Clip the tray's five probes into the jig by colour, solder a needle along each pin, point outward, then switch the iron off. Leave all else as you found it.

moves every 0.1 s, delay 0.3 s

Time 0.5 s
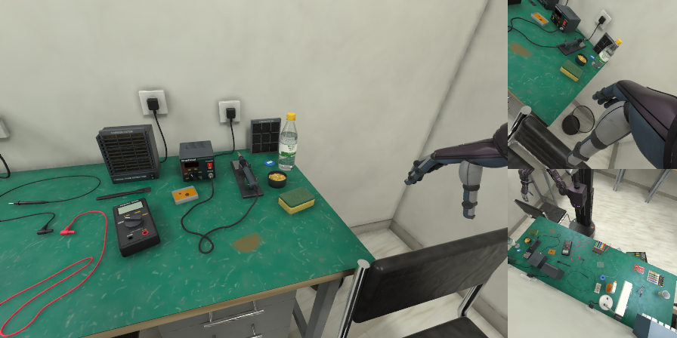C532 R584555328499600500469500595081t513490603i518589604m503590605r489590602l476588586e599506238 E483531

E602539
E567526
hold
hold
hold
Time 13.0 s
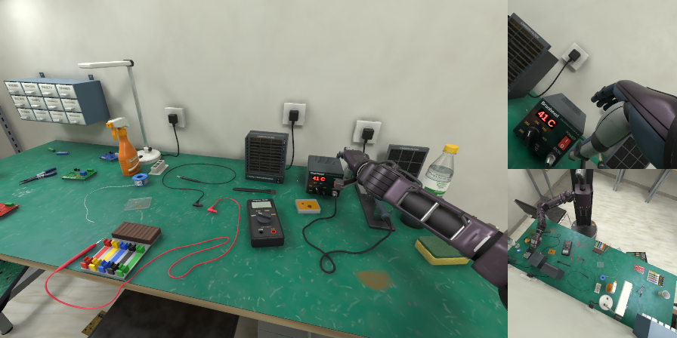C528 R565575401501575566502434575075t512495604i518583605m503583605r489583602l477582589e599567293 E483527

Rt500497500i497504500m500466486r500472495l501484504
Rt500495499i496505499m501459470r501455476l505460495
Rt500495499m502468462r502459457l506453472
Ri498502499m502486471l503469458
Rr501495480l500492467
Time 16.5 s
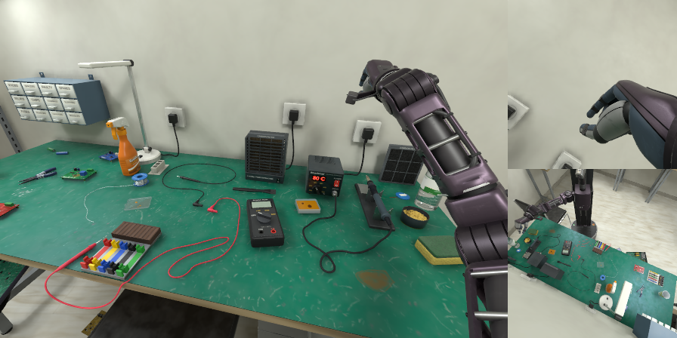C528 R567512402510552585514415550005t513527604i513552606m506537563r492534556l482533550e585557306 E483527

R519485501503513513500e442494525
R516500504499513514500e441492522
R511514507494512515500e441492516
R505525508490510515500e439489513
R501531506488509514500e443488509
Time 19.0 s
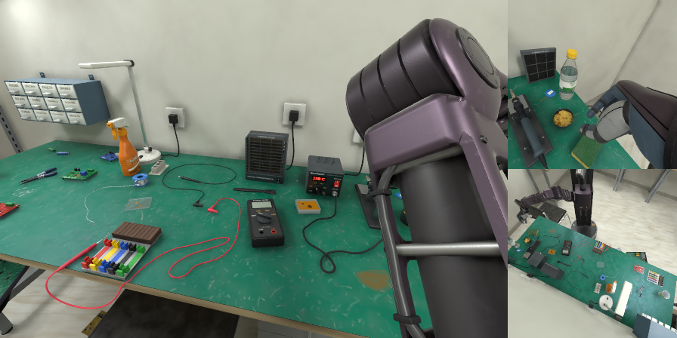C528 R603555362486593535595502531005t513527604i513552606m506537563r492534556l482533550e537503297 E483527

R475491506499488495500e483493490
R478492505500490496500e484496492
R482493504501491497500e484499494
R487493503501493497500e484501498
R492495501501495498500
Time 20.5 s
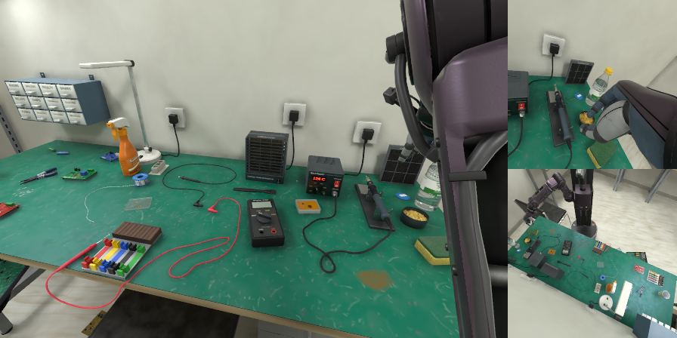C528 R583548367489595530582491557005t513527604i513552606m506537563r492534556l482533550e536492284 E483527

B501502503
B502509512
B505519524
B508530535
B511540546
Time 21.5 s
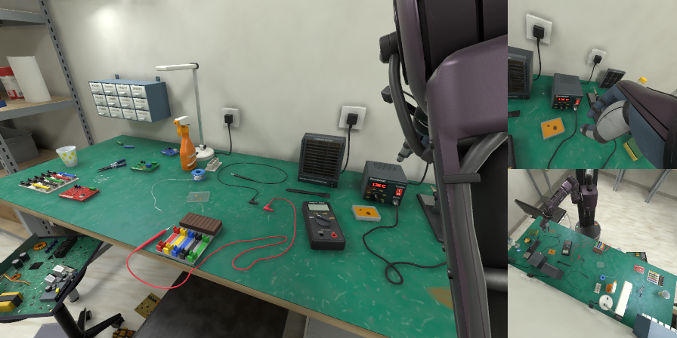C527 R581547367488594531582492556005t513527604i513552606m506537563r492534556l482533550e534492286 E483527

B513559575
B512557571
B511552566
B510546558
B509538549
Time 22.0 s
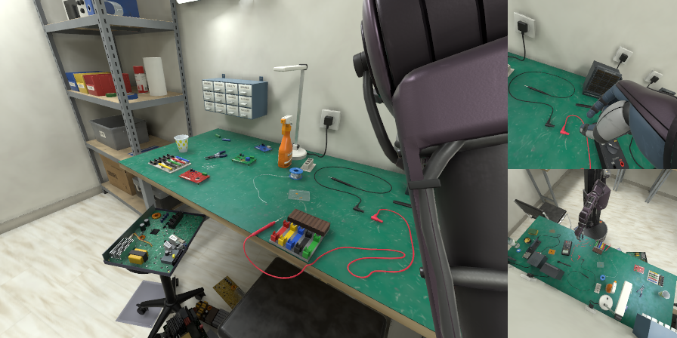C527 R579548370489595530582491556005t513527604i513552606m506537563r492534556l482533550e527494289 E483527

B508529537
B506519525
B503510512
B503503503
B507502499
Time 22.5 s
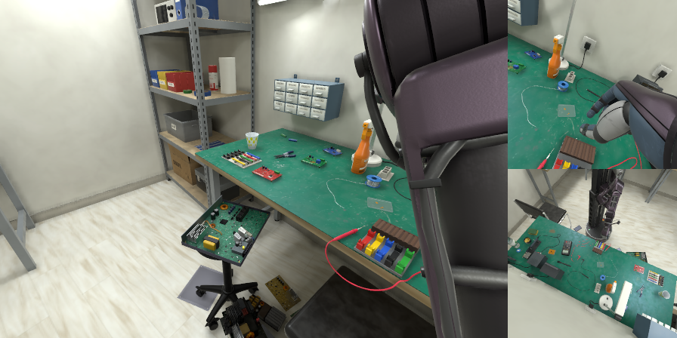C527 R579548370490595530582491556005t513527604i513552606m506537563r492534556l482533550e528494289 E483527

B515504499
B523508500
B530511500
B536513500
B542514500
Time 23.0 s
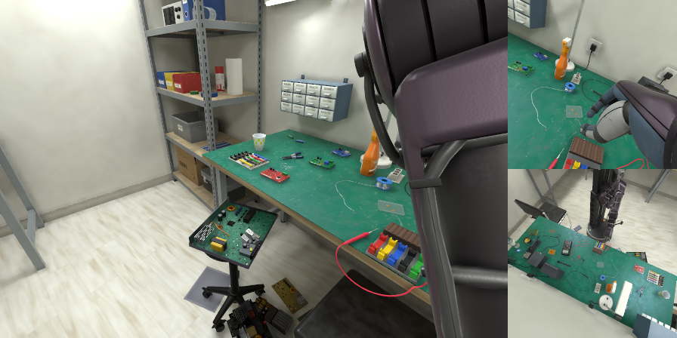C527 R579548370489595530582492556005t513527604i513552606m506537563r492534556l482533550e527494289 E483527

B547516500
B552518500
B557519500
B560520500
B563521500
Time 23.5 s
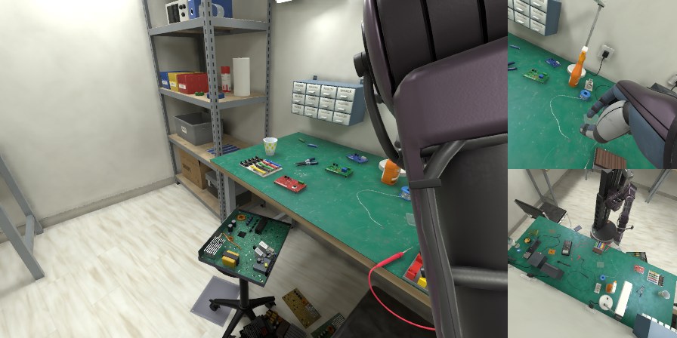C527 R579548370489595530582492556005t513527604i513552606m506537563r492534556l482533550e528494287 E483527

B566523500
B567523500
B567523500
B567523500
B567523500
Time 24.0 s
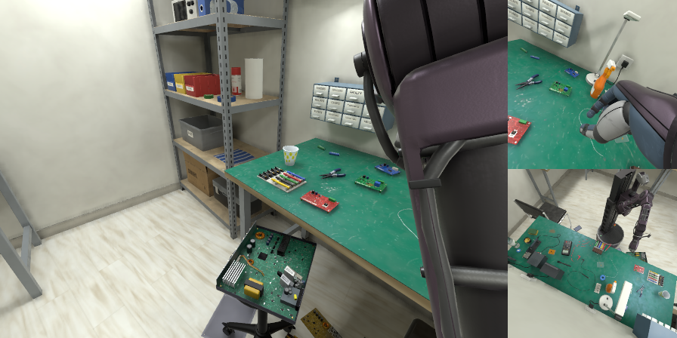C527 R579548370489595530582491556005t513527604i513552606m506537563r492534556l482533550e529494286 E483527

B565522500
B564524505
B559523504
B556518498
B552515496
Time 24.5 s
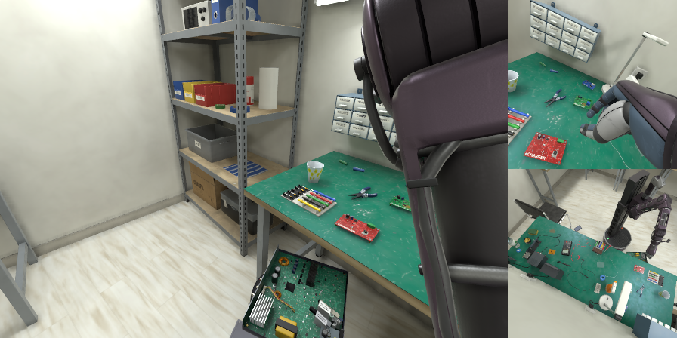C526 R580547374489594531582490556005t513527604i513552606m506537563r492534556l482533550e530497301 E483527

B544514498
B537513498
B531512499
B526509500
B519507501
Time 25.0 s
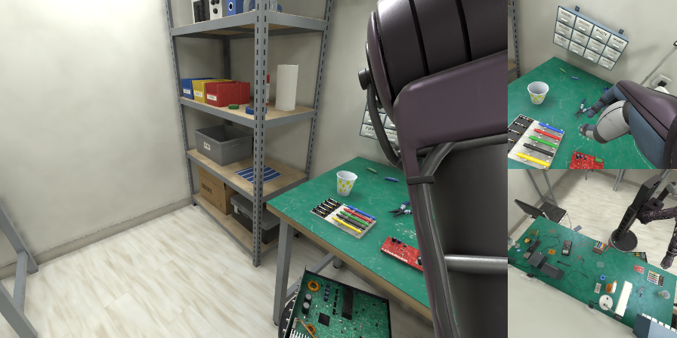C526 R582549374489595530582491556005t513527604i513552606m506537563r492534556l482533550e534497297 E483527

B512504501
hold
hold
hold
hold
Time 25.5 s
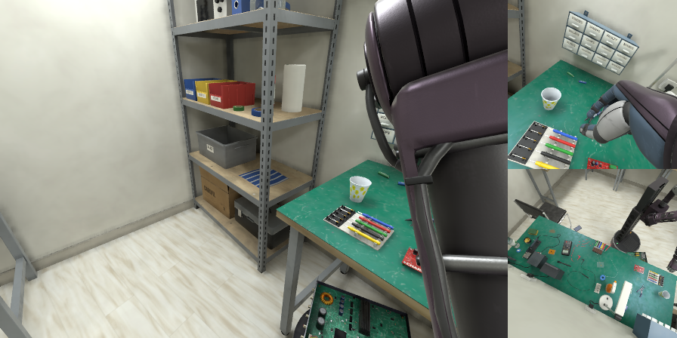C526 R582549374490595530582491556005t513527604i513552606m506537563r492534556l482533550e533497298 E483527

hold
hold
R501501503
hold
hold
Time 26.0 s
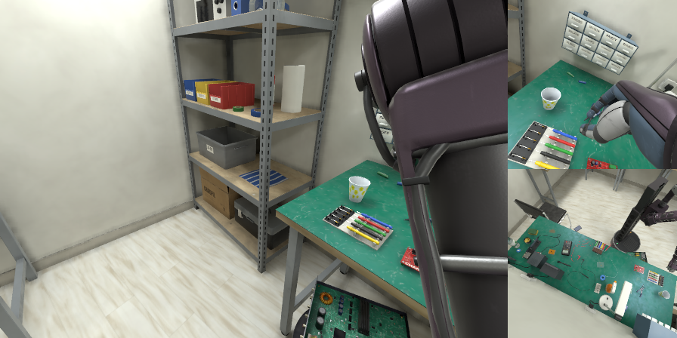C526 R581549374490595530582491556005t513527604i513552606m506537563r492534556l482533550e532498299 E483527

hold
R501502502 E499500
E483504
E455511
E421519
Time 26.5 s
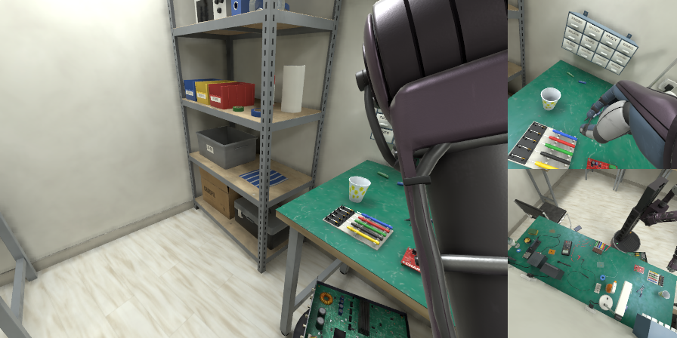C526 R582549374489595530582491556005t513527604i513552606m506537563r492534556l482533550e532498299 E483527

E396525
E389526
E402523
E432516
hold
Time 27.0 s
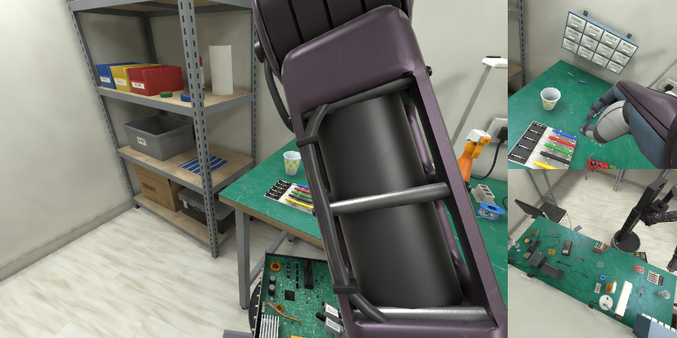C531 R529547394480595525559491580005t513527604i513552606m506537563r492534556l482533550e507496307 E463532

hold
hold
hold
hold
hold
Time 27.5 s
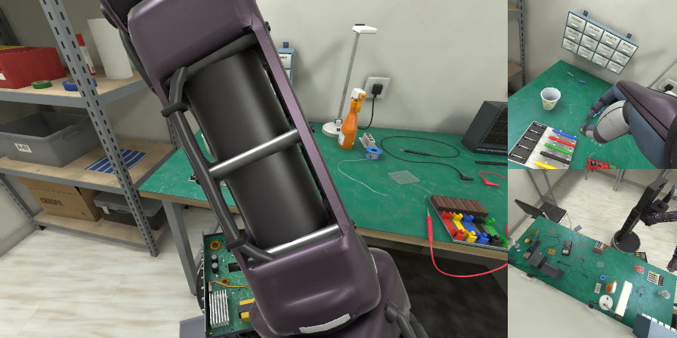C535 R480546396474595518533491594005t513527604i513552606m506537563r492534556l482533550e485495307 E446536

R499510505499500498500
R498521507497499495500e490500490
R497534510496498492500e481509495
R496544511495497490500
R495550512494497489500
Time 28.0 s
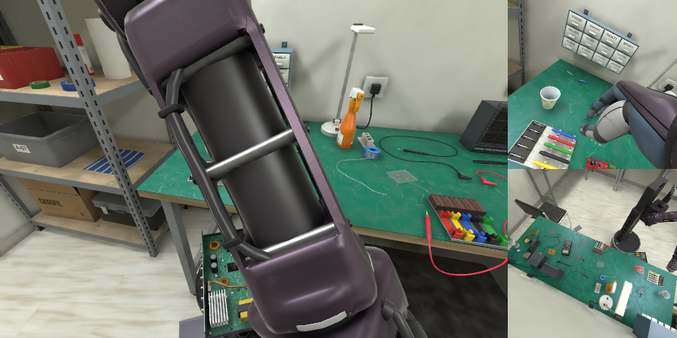C535 R480550397476596516532492594005t513527604i513552606m506537563r492534556l482533550e482497308 E446536

R496552513494497488500
R496554513494497488500
R496554513494497488500
R496551513494497489500
R496547512494498490500
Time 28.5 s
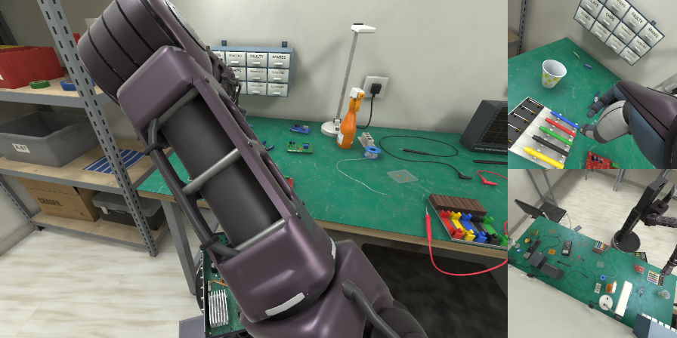C535 R479574401495600506526495597005t513527604i513552606m506537563r492534556l482533550e472513318 E446536

R497537510496498492500
R497525508498498495500
R498513505499499498500
hold
hold
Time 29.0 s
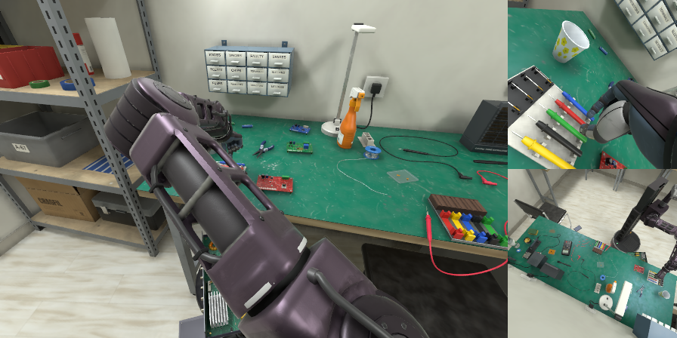C535 R478594405511599498521500598005t513527604i513552606m506537563r492534556l482533550e466530325 E446536

hold
hold
R498502504
R497502505
R495502506
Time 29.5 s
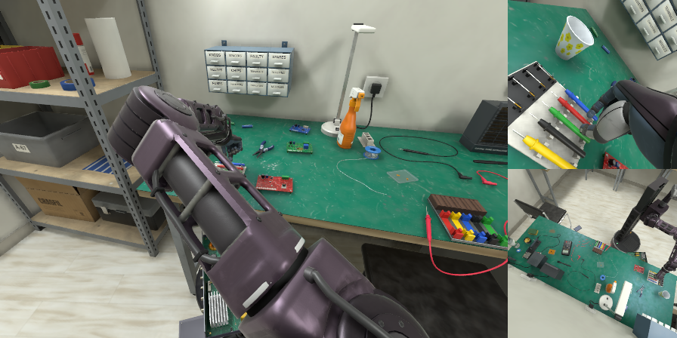C535 R478595405512599498521500598005t513527604i513552606m506537563r492534556l482533550e466531325 E446536

hold
R497502504
hold
hold
R499507501
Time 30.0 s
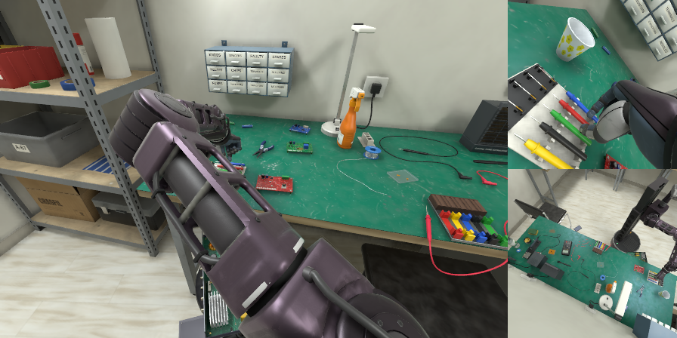C535 R478595406512599498521500598005t513527604i513552606m506537563r492534556l482533550e466532325 E446536

R500513498
R500516497
R500515498
R499514501499500500500
R498512503
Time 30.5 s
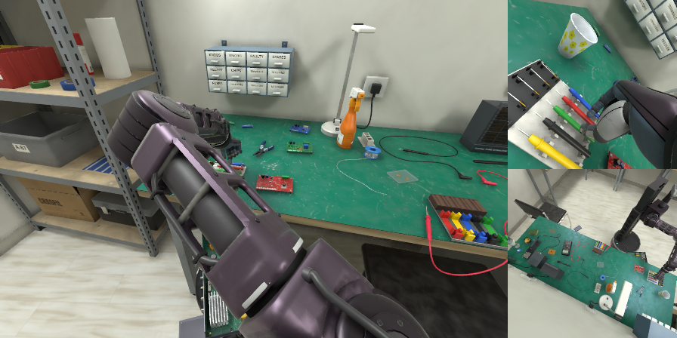C535 R478598404512599498521500598005t513527604i513552606m506537563r492534556l482533550e465532325 E446536

R499509503
hold
hold
Rt500497501
hold
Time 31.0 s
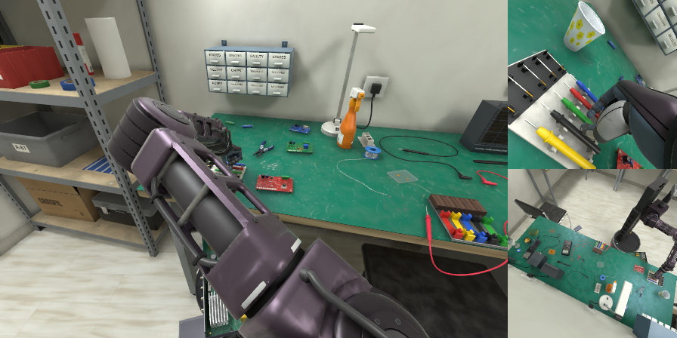C535 R478603403512599497521500598003t513528604i513552606m506537563r492534556l482533550e465535325 E446536

Rt500503501i501494500
hold
Rt500505500i501494500
Rt500506499i500499499
R498502504t500505498i501493498m500500499l500500499
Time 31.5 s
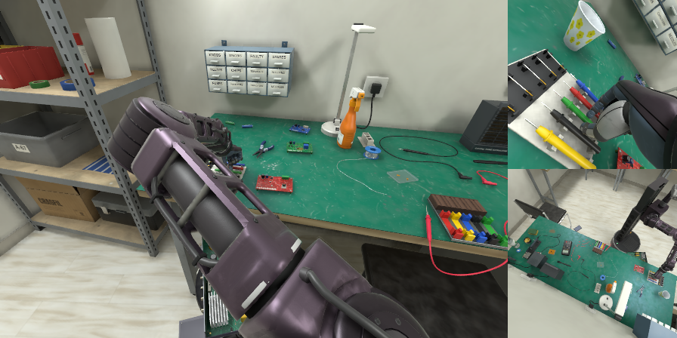C535 R478603403512599497521500598001t513530605i513549606m506537563r492534556l482533550e465535325 E446536

Rt501509497i502489496m500500498r500500498l500500498
Rt501512495i503484494m500500497l501500498
Ri502486495m500500497r500500497l501500498
Rm500500497l501501498
Rm500500497r500500498
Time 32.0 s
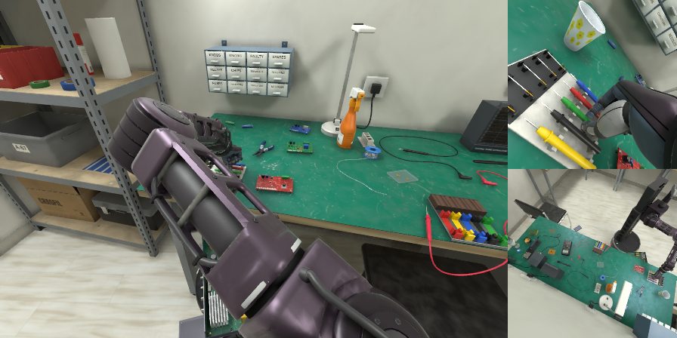C535 R478603403512599497521501598000t513531605i514548606m506537561r492534555l482533549e465535325 E446536

R498497503r500500498l500500498
R498488503m500500497r500500498l500500498
R501478502
R507472500m500500497r500500498l500500498e504460482
R518470496500500500500
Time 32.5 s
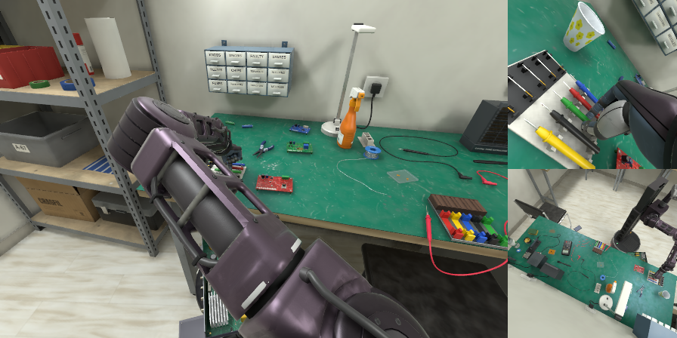C535 R478600403512599497521500598000t513531604i513548606m506537557r492533551l482533546e465533325 E446536

R532471491
R542475487500502500500m500501498r500501498l500501499
R547480485500504500500
R549486485499508500500e521459482
R550492485499513499500e517468484
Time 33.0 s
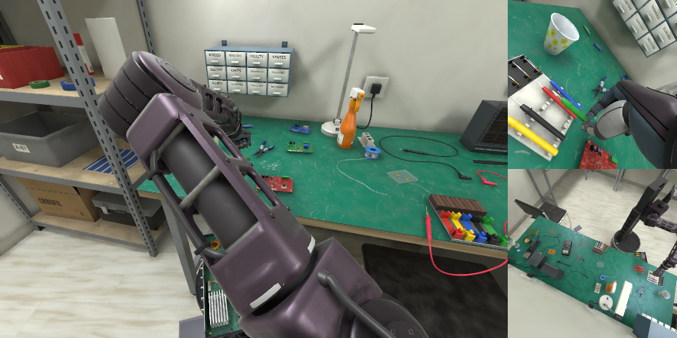C535 R490585399511599498522500598000t513531604i513548606m506537554r492534549l482534544e471518322 E446536

R551497484499517499500
R552500483500519499500
R552501483500520500500r500501499l500501499
R553501484500520500500
R553502484499520500500
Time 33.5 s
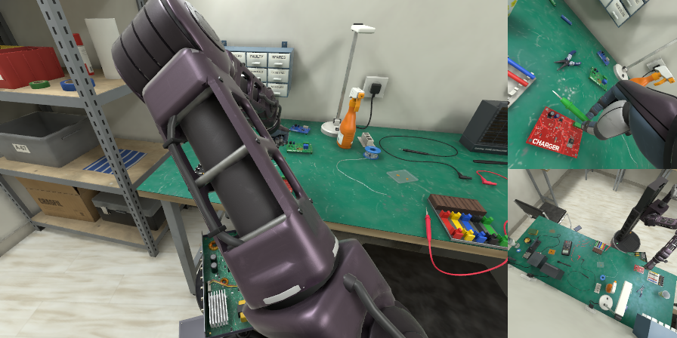C535 R516581389511599495543500590000t513531604i513548606m506538553r492534548l482534543e478509321 E446536

R553502483499520499500e515488499
R552502484499520499500
R552501483500519499500
R553501484500519499500
R553501483500520500500
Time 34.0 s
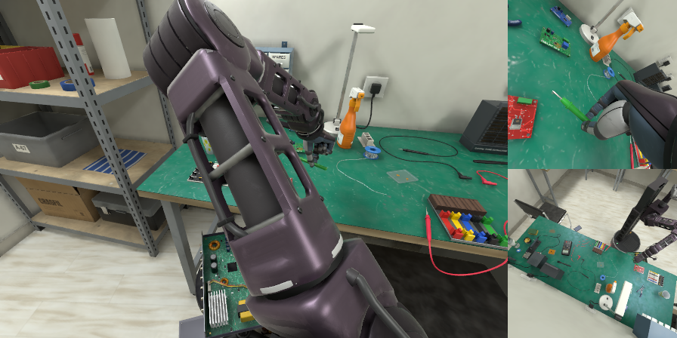C535 R541581380508599492569500572000t513531604i513548606m506538553r492535547l482535542e483510324 E446536

R553502484499520500500e527494508
R553502484500520499500e530495508
R553501483500519499500e532497508
R553501483500519499500e534500509
R553501483499520500500e537502509
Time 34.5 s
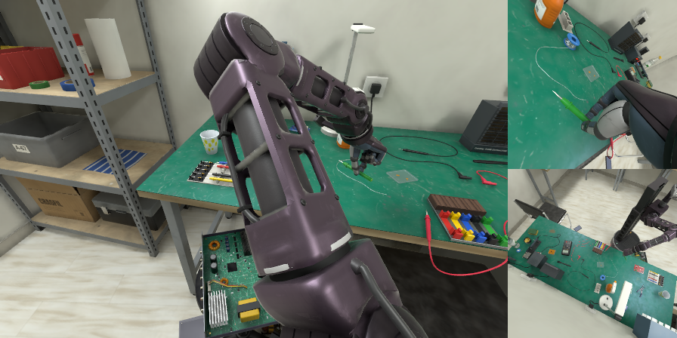C535 R571581370504599489591501541000t513531604i513548606m506538553r492535547l482535542e495515334 E446536

R554501483499520500500e541504509
R554502484500520499500e544506507
R553502484500519499500
R552504484500517499500
R551507484500516499500
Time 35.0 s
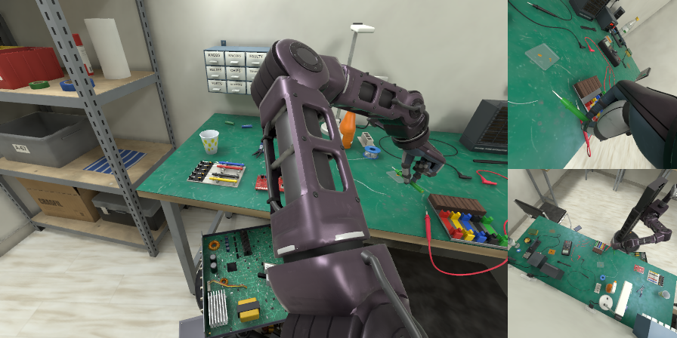C535 R595581360500599488599501510000t513531604i513547606m506538553r492535547l482535542e509521341 E446536

R550512484500513499500t502512496r499501500e552510496
R549517485500510500500
R546522486500506500500
R542527487500503500500
R534525490500501499500
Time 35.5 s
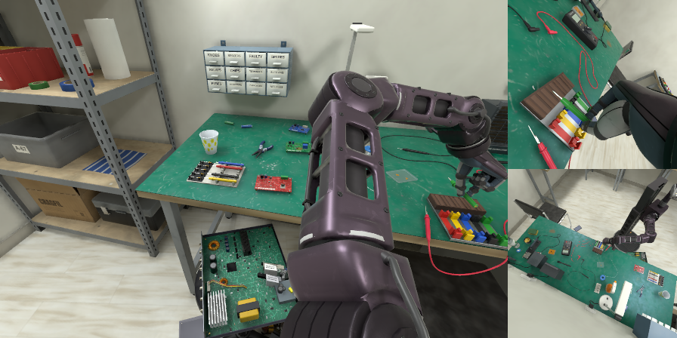C535 R624585350497599488598501481000t513531604i513547606m506538553r491536547l482535542e536533344 E446536

R524520494
R514512498
R505507500
hold
hold
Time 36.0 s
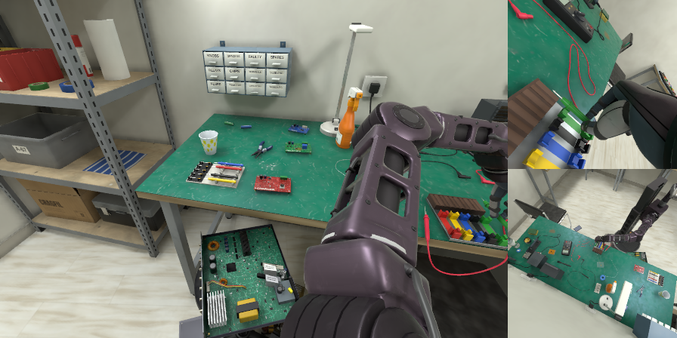C535 R639594344497599488597500478000t513531604i513547606m506538553r491536547l482535542e550542340 E446536

hold
R499507503
R499513502501501500500
R499515502
R499513501
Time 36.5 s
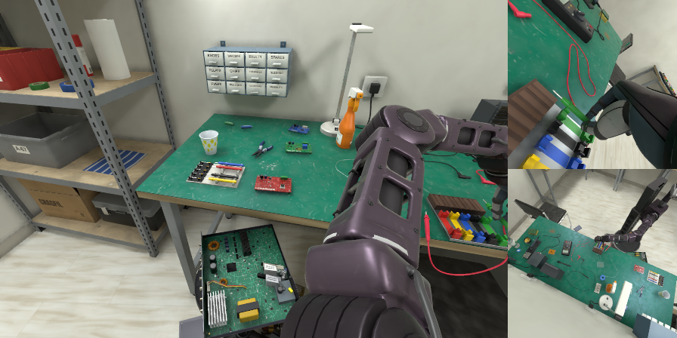C535 R640595344497599488598500478000t513531604i513547606m506538553r491536547l482535542e552543340 E446536

R498512501500501500500
R498510502
R499507503
hold
hold
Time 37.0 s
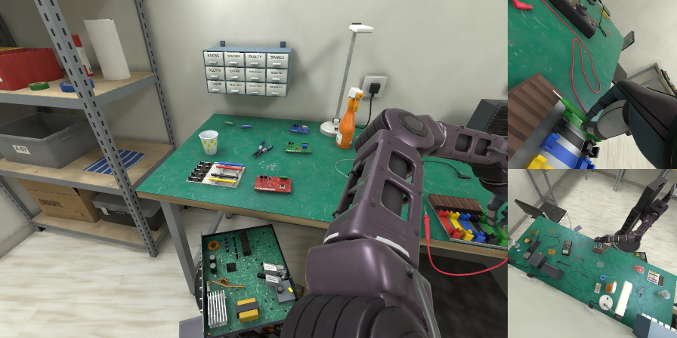C535 R639601344497599490597500476000t513531604i513547606m506538553r491536547l482535542e552544340 E446536

hold
Rt501506498i501493498
Rt500501500i500499500
Rt500498500i500502500
Rt500496500i500504500
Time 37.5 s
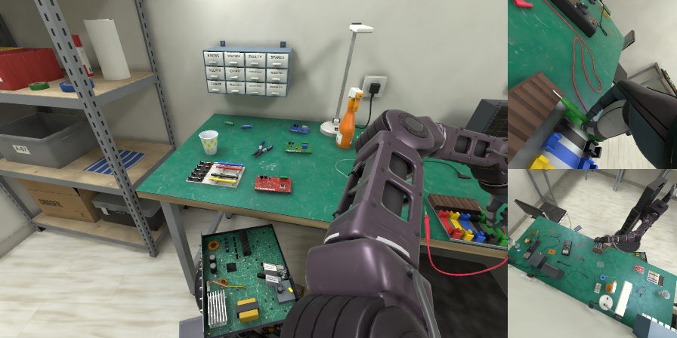C535 R640601344497599490597500476000t513531604i513548606m506538553r491536547l482535542e552544340 E446536

Rt500496500
hold
Rt500499500m500499504r500499504l500499503
Rr500499503
Ri500500499m500499507r500498506l501498505
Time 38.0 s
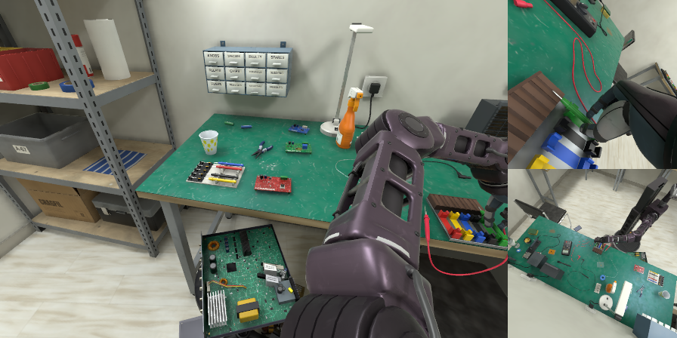C535 R640601344497599490597500476005t513527605i513552606m506538553r491536547l482535542e552544340 E446536

Rm500500504r500500503l500499502
R499498502r500500503l501498503
R499489502m499500502r500500502l501499502
R495480504e500486497
R490473505m500500502r500500502l500500501
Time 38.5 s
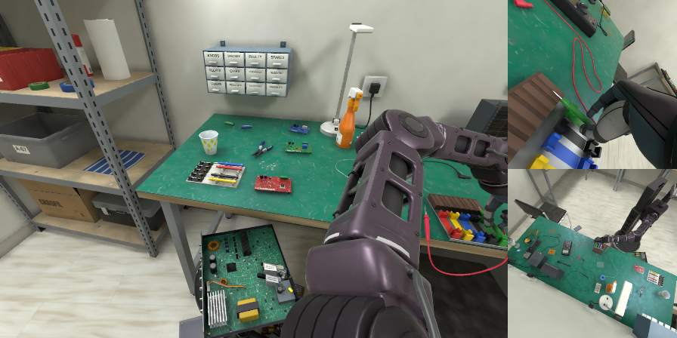C535 R640601344497599490597500476005t513527605i513552605m506537559r491534552l482533547e552544340 E446536

R479471509m500500502l500500501
R465473514499500500500r500500501
R454479517499498500500
R449483519499495500500
R448488520500490501500e457468499
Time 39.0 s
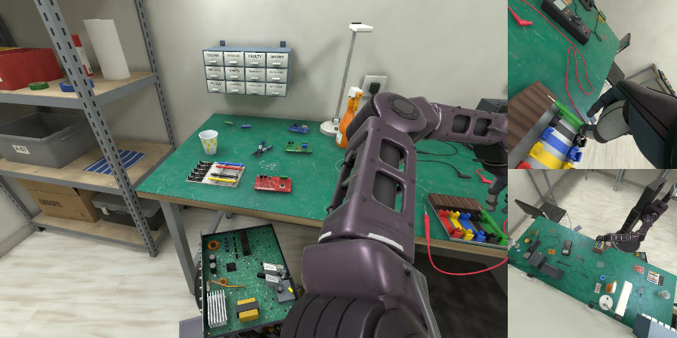C535 R634588346497599490597500476005t513527605i513552605m505536562r491534555l482532550e547538341 E446536

R448494520500486501500e458466494
R447498520499483501500e459465489
R447501520499482500500e460466485
R446501521500481500500
R446501521500480500500
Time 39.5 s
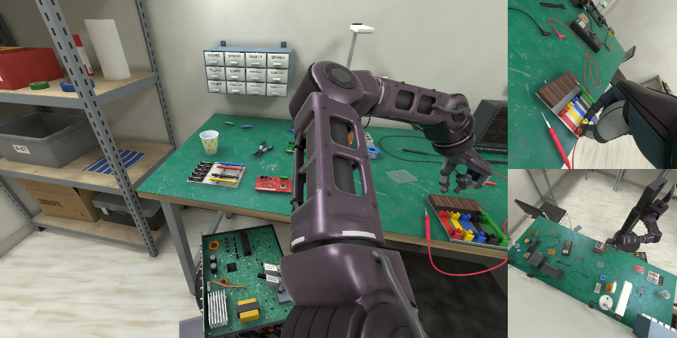C535 R606581355499599489600500495005t513527605i513552605m505536562r491534555l482532550e518526344 E446536

R447500521499480500500
R446501521499480501500e473467472
R446501521500480501500e476466470
R446501521500480501500e478468469
R446500521500480500500e479471469
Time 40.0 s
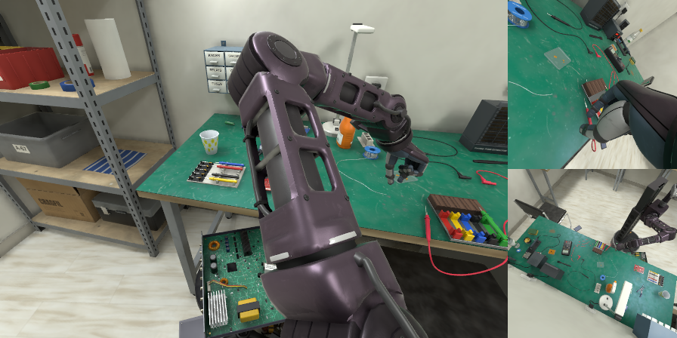C535 R579581364504599489596500530005t513527605i513552605m505536562r491534555l482532550e498517336 E446536

R446501521500480500500e481473469
R446501520500481500500e484475469
R446501521499481500500e487476469
R446501521499480500500e489478471
R446500521500480501500
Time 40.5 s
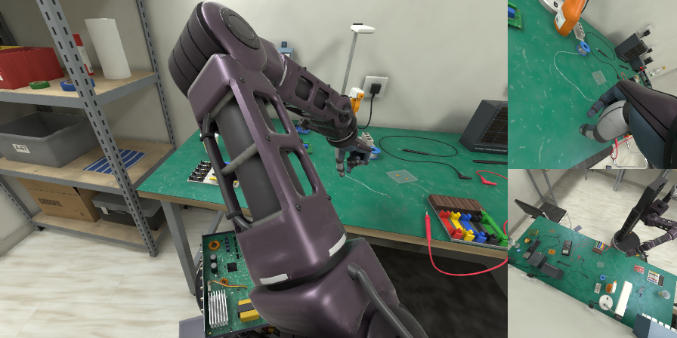C535 R551581373508599491579499561005t513527605i513552605m505536562r491534555l482532550e485511326 E446536

R446500520500480501500
R446501520500480501500
R445502521500480500500
R445502521500481500500
R446505520500482500500e495488482
